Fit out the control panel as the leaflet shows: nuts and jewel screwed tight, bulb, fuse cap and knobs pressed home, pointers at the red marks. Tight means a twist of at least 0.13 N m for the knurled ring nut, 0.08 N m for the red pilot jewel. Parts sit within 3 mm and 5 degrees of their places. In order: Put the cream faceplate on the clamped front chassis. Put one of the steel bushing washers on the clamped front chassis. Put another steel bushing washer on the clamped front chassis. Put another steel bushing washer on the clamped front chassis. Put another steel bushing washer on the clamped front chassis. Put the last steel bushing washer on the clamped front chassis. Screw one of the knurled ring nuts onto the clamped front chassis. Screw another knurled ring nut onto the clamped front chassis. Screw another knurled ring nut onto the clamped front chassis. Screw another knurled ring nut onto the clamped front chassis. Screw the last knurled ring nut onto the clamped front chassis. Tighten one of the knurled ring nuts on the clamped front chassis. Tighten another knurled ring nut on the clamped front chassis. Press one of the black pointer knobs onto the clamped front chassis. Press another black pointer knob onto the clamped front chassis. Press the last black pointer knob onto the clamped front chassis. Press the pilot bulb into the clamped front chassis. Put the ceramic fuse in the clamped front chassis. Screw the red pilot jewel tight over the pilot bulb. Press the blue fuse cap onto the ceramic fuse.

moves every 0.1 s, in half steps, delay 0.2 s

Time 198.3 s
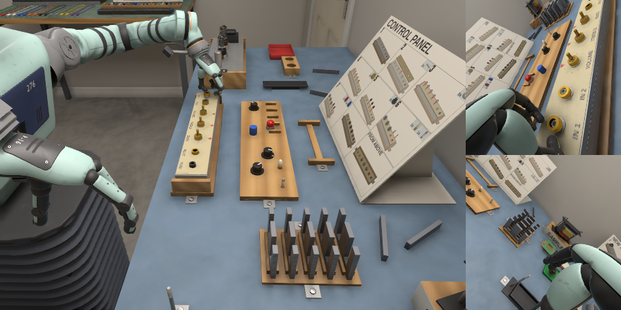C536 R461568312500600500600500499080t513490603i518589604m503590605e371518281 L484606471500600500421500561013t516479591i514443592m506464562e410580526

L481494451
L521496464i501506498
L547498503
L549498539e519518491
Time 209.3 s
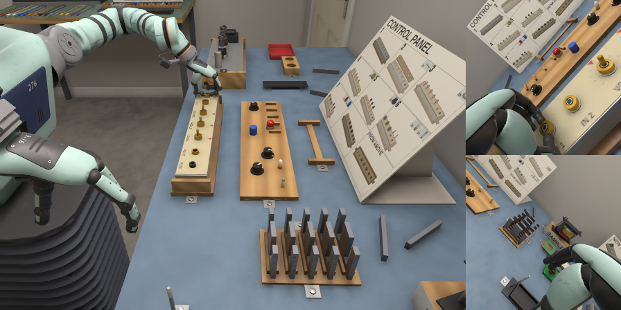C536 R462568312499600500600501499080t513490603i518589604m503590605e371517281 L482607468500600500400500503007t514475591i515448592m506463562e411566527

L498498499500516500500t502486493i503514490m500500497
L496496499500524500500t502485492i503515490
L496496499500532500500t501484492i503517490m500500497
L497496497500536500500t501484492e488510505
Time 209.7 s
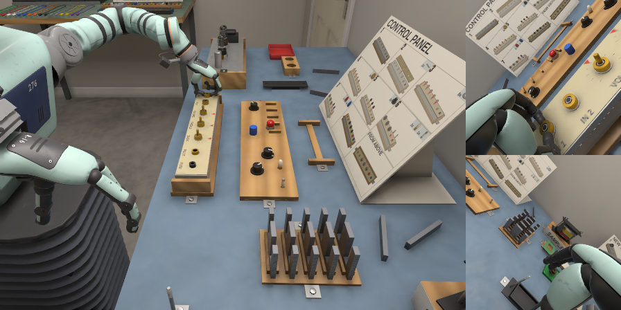C536 R462568312499600500600501499080t513490603i518589604m503590605e371517281 L482607468500600500401500511006t515474590i515449591m506463560e410566527

L497496497501538498500m500500497
L497496497500538500500i504518489
L497496497500536500500
L497498497500536500500m500500498
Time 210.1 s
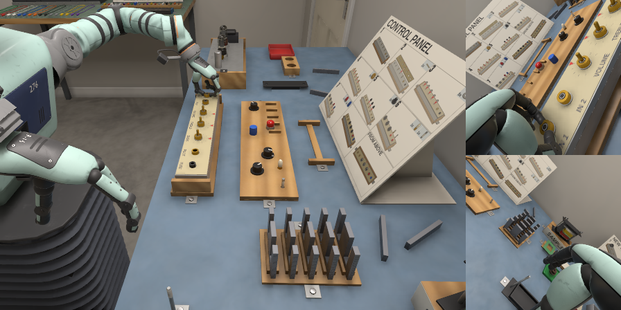C536 R462568312500600500600500499080t513490603i518589604m503590605e371518281 L482607468500600500407500538005t517474590i515449592m506463557e407566528

L495498496500538500500
L495498495500538500500
L493498494500536500500i504518488m500500498
L491498493500526500500
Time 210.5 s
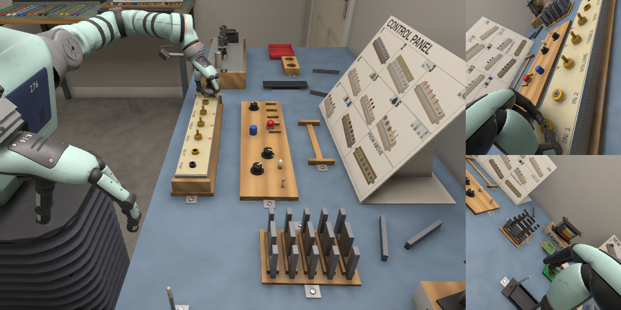C536 R462568312499600500600501499080t513490603i518589604m503590605e370518281 L483607468500600500421500562005t518473590i515449593m506463555e407569528

L491498493502514501500
L490496493502510501500
L490496493502510501500
Lt497486492i504518487m500499499
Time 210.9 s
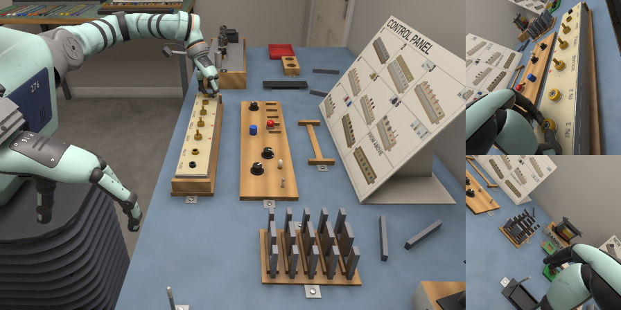C536 R462568312499600500600501499080t513490603i518589604m503590605e370518281 L483607468500600500432500573004t518473590i515449593m506463553e408572528

L490498493500504500500
hold
hold
L490496493t498489495i503515491
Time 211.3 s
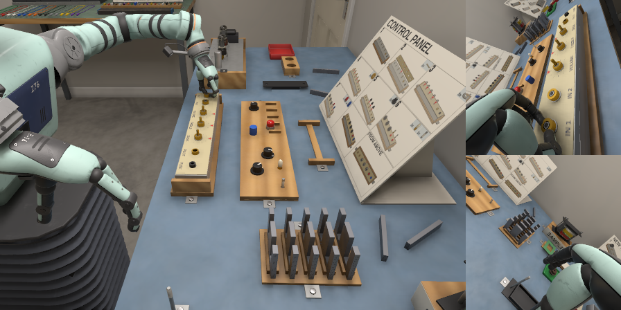C536 R462568312499600500600501499080t513490603i518589604m503590605e370518281 L483607468501600500435501576005t517473590i515449593m506462552e409572527

Lt499496498i501505497
L490492493t500501500i500499500
L490488493i500499500
L493478494502498501500t501502500i500499500
L497468495502490501500t501503500i500498500
L499466487500470500500t499506500i499494499m500501503
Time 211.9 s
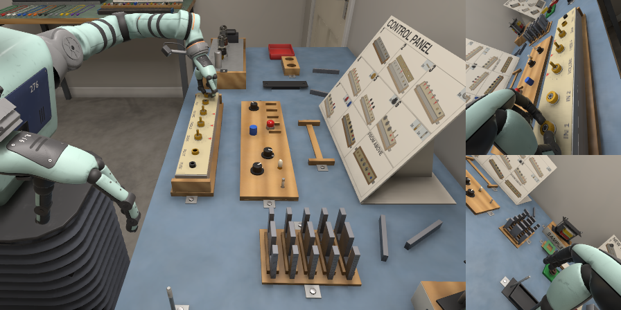C536 R461568312500600500600500499080t513490603i518589604m503590605e370518281 L482606467500600500435500576007t516474590i515447593m506462552e408572527

L498468477500448500500t498505500i499494499m500501506
L496480470500432500500m500502506e521472491
L495494465500424500500t498501500m500501506e541500487
L497514468498428499500m500500504
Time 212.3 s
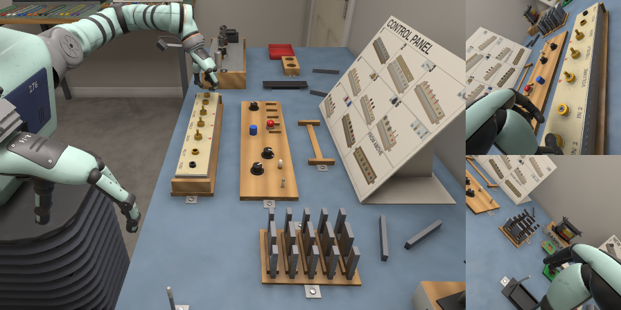C536 R462568312499600500600501499080t513490603i518589604m503590605e371518281 L482600464500600501419499559013t516479590i514442592m506463555e409564527

L499528475499438498500m500499503
L499532483499462498500
L498528493500484500500i500501499
L496516499500496500500m500500501
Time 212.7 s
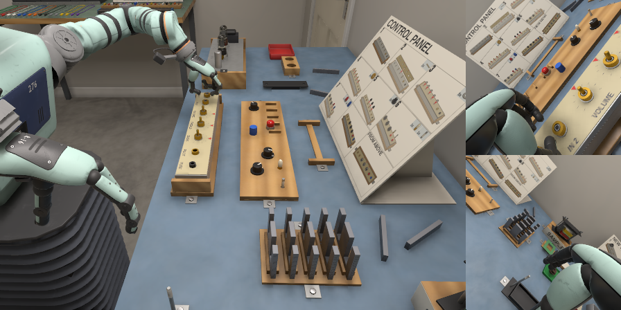C536 R462568312499600500600501499080t513490603i518589604m503590605e371518281 L482603458500600501400500510015t514479590i514441592m506464561e419566524

hold
hold
hold
hold
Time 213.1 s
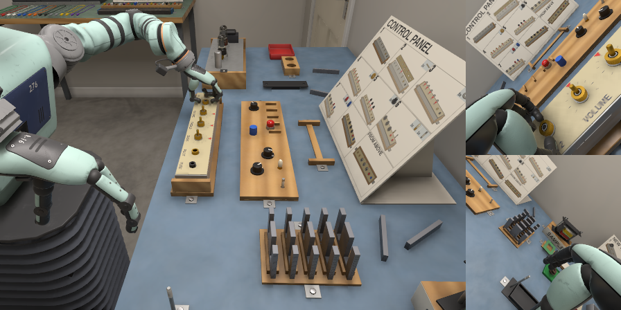C536 R462568312500600500600500499080t513490603i518589604m503590605e370518281 L481607457500600500400500503015t514479590i514441591m506463562e421569523

hold
Lt500495500i500504500
hold
Li501504500
Li501505500
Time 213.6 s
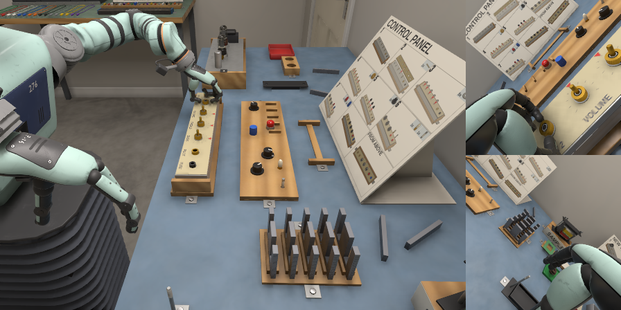C536 R462568312499600500600501499080t513490603i518589604m503590605e371518281 L482607457500600500400500503012t514478590i514443591m506463562e421569523

hold
Lt500504500i500504500
L500498500500506500500t500499499i500502499
L500498500500516500500t501492497i501508496m500500498
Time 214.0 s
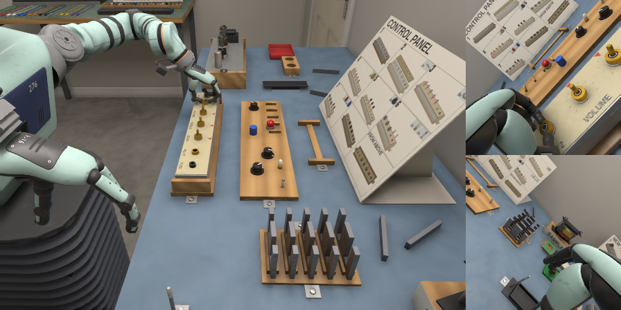C536 R462568312500600500600500499080t513490603i518589604m503590605e371518281 L482607457500600500400500503007t514475590i515448592m506463562e421569523

L498496499500526500500t502485493i503513492m500500497
L498496499498532499500t502484493i503514492
L498496499498536499500t501483492i503515491m500500497
L497496497500536500500t501483492i503516491
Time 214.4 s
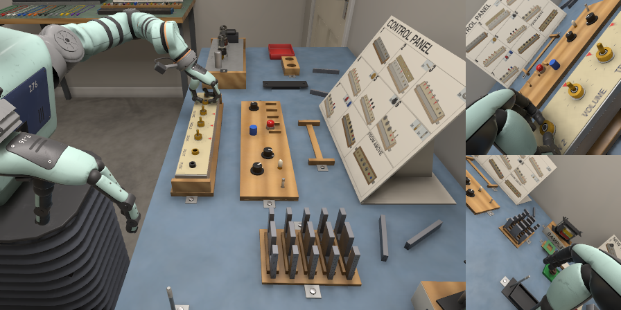C536 R462568312499600500600501499080t513490603i518589604m503590605e371518281 L482607457500600500402500518005t515474590i515449591m506463560e419569524

L497498497500536500500t500485492i503515491m500500497
L497498497500536500500i503516490
L495498495500536500500t500484491i503517489m500500497
L493498494500538500500
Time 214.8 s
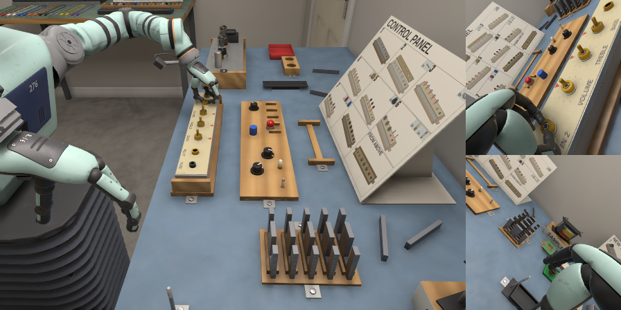C536 R462568312499600500600501499080t513490603i518589604m503590605e371518281 L482607457500600500410500544005t516473590i515449592m506463557e415568525

L494498492500538500500m500500498
L492498491500536500500
L490498491500526500500m500499498
L490498491502514501500
